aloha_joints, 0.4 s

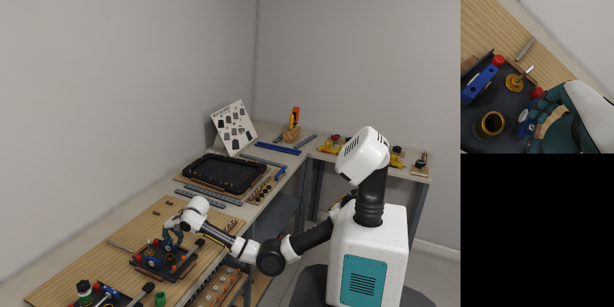R joints 47 -12 68 -19 -73 8, 678 -150 873, 3 -7 -100, 100 -9 3, 23, tips 16 28 124, 24 65 125, 7 66 125, -10 41 63, -22 40 57. Torso joints 300. Base. Camera 58 801 1773, 34 -84 -42, -92 -39 2
[0.825, -0.216, 1.185, -0.337, -1.283, 0.146, 0.24, 0.016, 0.028, 0.124, 0.024, 0.065, 0.125, 0.007, 0.066, 0.125, -0.010, 0.041, 0.063, -0.022, 0.040, 0.057, 0.300, 0.000, 0.000, 0.000]

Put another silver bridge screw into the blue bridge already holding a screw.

[0.788, -0.158, 1.341, -0.264, -1.389, 0.100, 0.22, 0.015, 0.029, 0.124, 0.023, 0.065, 0.125, 0.007, 0.065, 0.125, -0.010, 0.041, 0.065, -0.022, 0.039, 0.059, 0.300, 0.000, 0.000, 0.000]
